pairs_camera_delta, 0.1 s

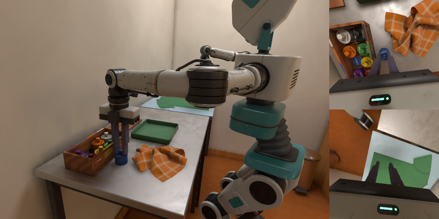R 264 -150 1271, -4 95 31, -99 -8 13, 35. L -157 148 644, -4 95 31, 95 13 -28, 22. Base. Camera 396, 4 -95 -31

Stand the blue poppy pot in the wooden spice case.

L: position x=+0 y=+0 z=+0 grip=-22 | base forward=+0 left=+0 turn_left=+0.0
